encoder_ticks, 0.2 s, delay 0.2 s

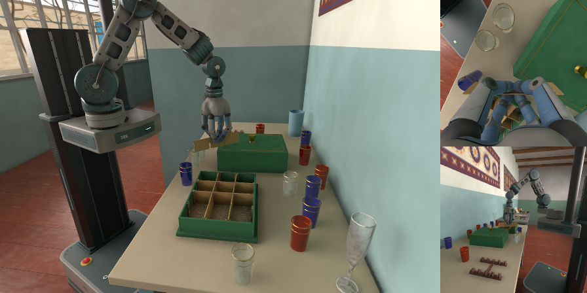R joints 31 -84 26 112 0 41 39, 427 211 150, 2 1 -100, 97 24 2, 4, tips 0 -11 157, 12 0 157, 0 12 157, -11 0 157. Torso joints 565. Base. Camera 933 -508 481, -52 76 -39, 83 56 -2
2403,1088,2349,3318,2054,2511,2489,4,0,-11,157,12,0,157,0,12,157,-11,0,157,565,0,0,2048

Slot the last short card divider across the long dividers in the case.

2481,1186,2349,3319,2055,2505,2479,0,0,-1,151,-5,0,147,0,-5,147,6,0,146,565,0,0,2048
